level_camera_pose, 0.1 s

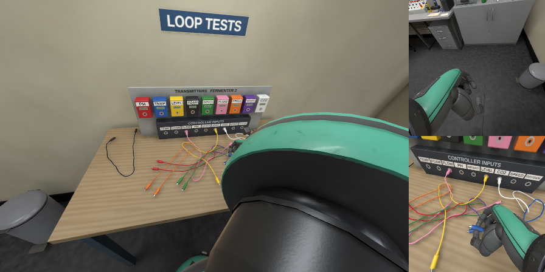R 160 507 456, -48 84 -24, -13 20 97, 1, tips 18 35 106, 18 57 108, 6 45 62, -10 43 56, -22 42 51. L -565 383 -174, -13 89 44, 79 -18 59, 9, tips 17 -30 107, 18 -65 107, 7 -43 74, -10 -40 66, -21 -39 59. Base. Head -52 37. Camera 558, 4 64 77, 100 -6 0
R540627364452584476487520597001t500500500i500500500m500500500r500500500l500500500 L359596207487589544579482559009t500500500i500500500m500500500r500500500l500500500 B500500500 E500500

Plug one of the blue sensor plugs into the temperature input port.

R536624367451582471498532595000t501508496i502491495l501499501 L359596207487589544579482559010m500499499l501500499
